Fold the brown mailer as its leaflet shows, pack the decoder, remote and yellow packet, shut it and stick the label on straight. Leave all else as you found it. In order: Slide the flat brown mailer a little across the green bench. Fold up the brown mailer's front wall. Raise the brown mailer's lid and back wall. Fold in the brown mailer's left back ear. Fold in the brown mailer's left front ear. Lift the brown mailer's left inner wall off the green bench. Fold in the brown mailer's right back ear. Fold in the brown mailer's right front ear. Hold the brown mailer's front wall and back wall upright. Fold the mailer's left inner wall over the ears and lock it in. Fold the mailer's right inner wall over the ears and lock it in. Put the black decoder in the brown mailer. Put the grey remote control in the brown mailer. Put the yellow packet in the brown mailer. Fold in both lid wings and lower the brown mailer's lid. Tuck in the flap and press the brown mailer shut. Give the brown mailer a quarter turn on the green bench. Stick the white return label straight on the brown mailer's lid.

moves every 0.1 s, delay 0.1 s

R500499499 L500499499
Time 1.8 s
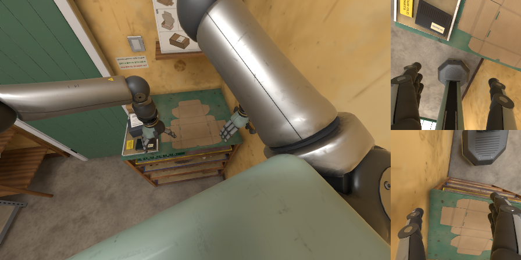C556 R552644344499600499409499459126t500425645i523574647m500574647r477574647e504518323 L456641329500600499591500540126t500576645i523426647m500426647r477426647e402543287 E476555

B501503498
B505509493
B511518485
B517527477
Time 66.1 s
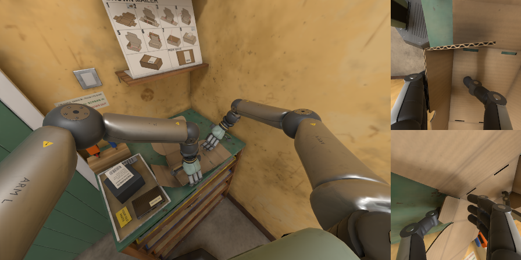C542 R516647383437575480496471404046t500467645i523531647m500531646r477531647e585566329 L494654333502600497447503585031t500524645i523476646m500476646r477476647e435546303 E484541

R502483481503493500500 Li500501500r500501499
R496486480504490500500 Lt500508503m500501500
R489488481504488500500t500501500 Lt500509502
R483492484504487500500
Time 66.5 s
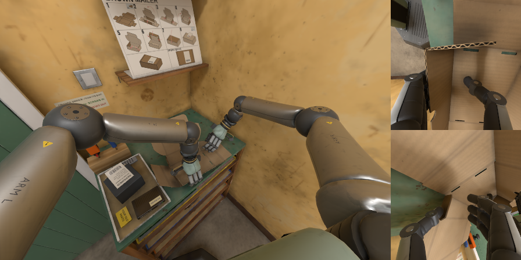C542 R514641375440576476510478403047t500466645i523531647m500531646r477531647e590562327 L494654333502600497447503585031t500525645i523476646m500476646r477476646e435546303 E484541

R479497487505486500500 Lr500501500
R476503491505486501500t500502500 Lt500509503
R476508495504487501500 Lm500500501
R479513499503489501500 Li500499500
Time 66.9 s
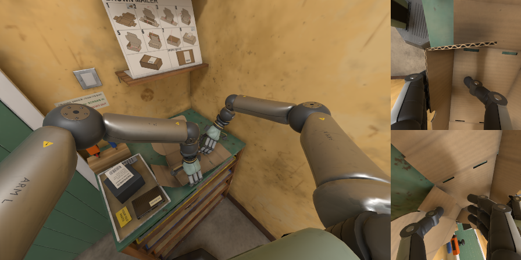C542 R506643372444578470528483405046t500467645i523531647m500531646r477531647e582561331 L494654333502600497447503585031t500525645i523476646m500476647r477476646e435547303 E484541

R482512501503491501500 Lt500509503i500499500r500500501
R495500500 Lm500500499
R508485498500500500500t500500501 Lt500510503m500500499
R516477497499502500500 Li500501500
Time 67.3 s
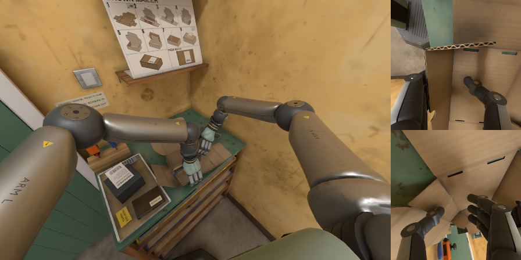C542 R503643372446578468535486407045t500468645i523531647m500531646r477531647e578560332 L494654333502600497447504585031t500524645i523475646m500476647r477476647e436546303 E484541

R517477496500502500500 L500507497t500503502m500502500r500503499
R519487495503501498500t500499500 L503502493501500501500t500496500i500505500m500506500r500506499
R524497493506500496500 L505496489504500502500t500495500m500505500
R536501489510499495500 L508491486506500504500i500505500m500505500r500505500e509489499
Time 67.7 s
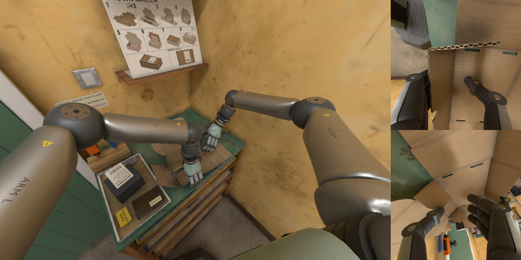C542 R512637369448581472533489406045t500468645i523531647m500531646r477531647e589556327 L495654331500600500447500585026t500524645i523479646m500480646r477480646e437545302 E484541

R547501486514499494500 L507488486507500505500t500494499i500505500m500505500r500505500e512485498
R551502485516499493500e546492471 L505491490505500503500t500494500i500505500m500505500r500504500e509492499
R551504484516499492500 Lt500495500i500505500m500505500r500505500
R548504486515499493500 L498499499t500495500i500505500m500505500r500505500
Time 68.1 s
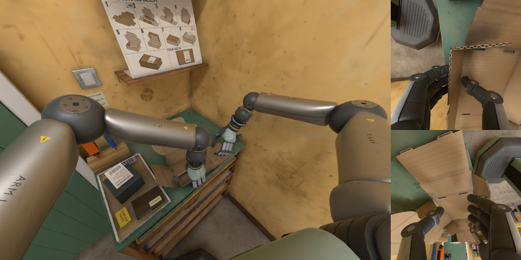C542 R533638365457590491534507406046t500467645i523531647m500531646r477531647e609553315 L497650328495600508447491584015t500517645i523484646m500485647r477485646e439541302 E484541

R546507485514499493500 L497500500t500495500i500505500m500505500r500505500
R539513478510499495500 Lt500495500i500505500m500505500r500505500
R530519471506499497500 L500498499t500495500i500505500m500505500r500505500
R517521466 Lt500495500i500505500m500505500r500505500
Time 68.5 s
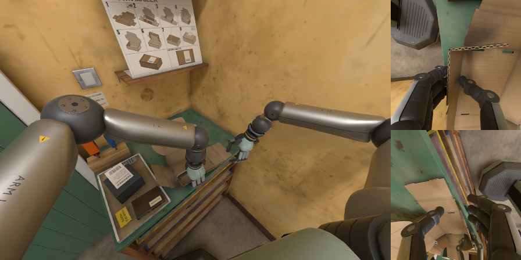C542 R551644356464593505536519409046t500467645i523531647m500531646r477531647e624556299 L497650328495600507447491584004t500512645i523490647m500491647r477491647e439541302 E484541

R506519466501500499500 L499498499t500495500i500505500m500505500r500505500
R498512474 Lt500499500i500501500m500501500r500501500
R494505483 L498499500t500492496i500503498m500504498r500504498
R495501491 Lt500484492i500507497m500508496r500508496
